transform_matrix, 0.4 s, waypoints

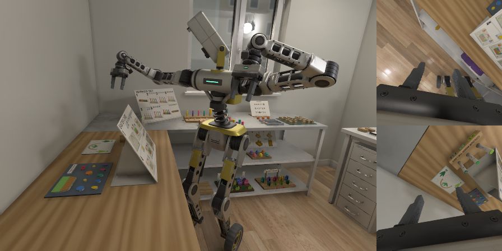R 294 -615 333, 30 7 -95, -24 97 0, 69. L 346 268 384, 34 -6 -94, -17 -99 0, 60. Base. Camera 1083 579 495, -76 -58 -29, -61 79 4
right matrix: -0.923 -0.238 0.302 0.294 -0.226 0.971 0.075 -0.615 -0.311 0.001 -0.950 0.333; gripper: 0.069
left matrix: 0.925 -0.173 0.338 0.346 -0.161 -0.985 -0.061 0.268 0.343 0.002 -0.939 0.384; gripper: 0.060
base: 0.000 0.000 0.000

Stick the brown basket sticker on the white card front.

right matrix: -0.924 -0.237 0.300 0.296 -0.227 0.971 0.070 -0.614 -0.308 -0.003 -0.951 0.333
left matrix: 0.926 -0.172 0.337 0.346 -0.161 -0.985 -0.061 0.269 0.343 0.002 -0.939 0.383
base: -0.002 0.000 0.090
